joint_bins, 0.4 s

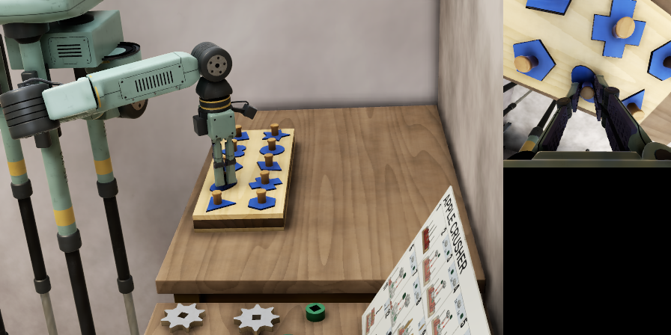R joints 104 102 -72 133 -69 94 2, 498 -186 67, 0 0 -100, 50 -87 0, 22. Torso joints 591. Base. Camera 843 -1661 751, -17 90 -41, 99 15 -8

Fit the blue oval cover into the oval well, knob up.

128 129 131 127 131 130 128 62 128 128 128 128
